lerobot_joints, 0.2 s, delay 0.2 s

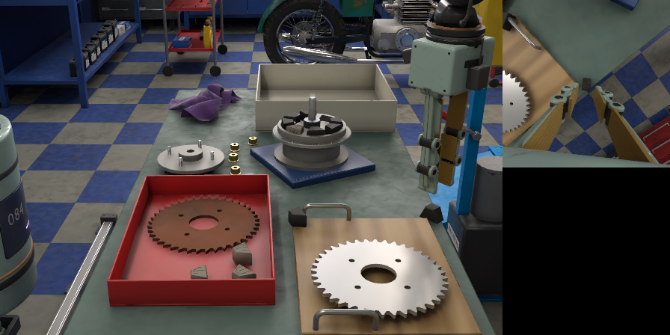R joints 2 49 85 0 47 45, 919 -35 88, -1 0 -100, 74 67 -1, 38. Torso joints 158. Camera 635 -1069 561, -4 91 -41, 100 4 -1
{"j1.pos": 2.2, "j2.pos": 49.0, "j3.pos": 84.6, "j4.pos": -0.1, "j5.pos": 46.9, "j6.pos": 45.4, "grip.pos": 21, "t1.pos": 157.9}

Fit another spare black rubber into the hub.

{"j1.pos": 2.3, "j2.pos": 49.1, "j3.pos": 85.0, "j4.pos": 0.0, "j5.pos": 46.1, "j6.pos": 28.4, "grip.pos": 19, "t1.pos": 157.8}
